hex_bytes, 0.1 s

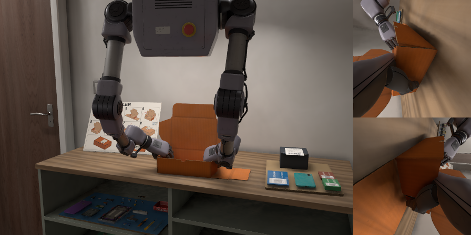R 176 476 1494, 32 62 72, -94 11 33, 0, tips 16 37 124, 21 50 125, 5 50 124, -11 50 122, -28 48 109. L -60 473 1556, 20 74 64, -96 2 28, 4, tips 19 -39 124, 21 -58 124, 5 -59 124, -12 -59 121, -31 -61 108. Base. Camera 498, 0 17 99, 100 1 0

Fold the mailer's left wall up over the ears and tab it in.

800800800800800800FEC8008008008008008008008008008008008008008008008138018177F178A804FFF7E57FF802800800800800800800800800800800800800800800800
